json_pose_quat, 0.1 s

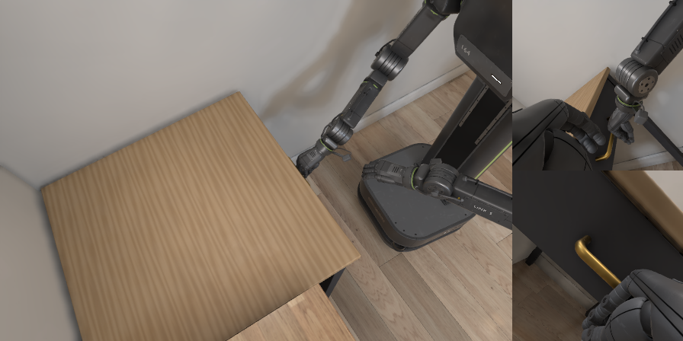R 570 -92 680, 22 2 -97, 97 12 22, 0, tips 12 33 105, 18 41 105, 4 36 104, -11 42 102, -23 44 92. L 433 78 853, 20 -29 -94, -54 77 -35, 30, tips 13 -18 105, 17 -61 105, 3 -61 105, -11 -61 102, -23 -63 92. Base. Camera 873 429 1802, -11 -48 -87, -92 38 -9
{"right": {"position": [0.570, -0.092, 0.680], "rotation": [0.078, 0.660, 0.743, 0.080], "gripper": 0.000, "thumb": [0.012, 0.033, 0.105], "index": [0.018, 0.041, 0.105], "middle": [0.004, 0.036, 0.104], "ring": [-0.011, 0.042, 0.102], "little": [-0.023, 0.044, 0.092]}, "left": {"position": [0.433, 0.078, 0.853], "rotation": [0.053, -0.296, 0.939, -0.169], "gripper": 0.030, "thumb": [0.013, -0.018, 0.105], "index": [0.017, -0.061, 0.105], "middle": [0.003, -0.061, 0.105], "ring": [-0.011, -0.061, 0.102], "little": [-0.023, -0.063, 0.092]}, "base": [0.000, 0.000, 0.000]}

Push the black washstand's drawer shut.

{"right": {"position": [0.583, -0.091, 0.680], "rotation": [0.071, 0.661, 0.743, 0.076], "thumb": [0.012, 0.036, 0.104], "middle": [0.003, 0.042, 0.105], "little": [-0.023, 0.045, 0.092]}, "left": {"position": [0.434, 0.078, 0.852], "rotation": [0.052, -0.296, 0.939, -0.169], "thumb": [0.012, -0.019, 0.105], "ring": [-0.011, -0.060, 0.102]}}
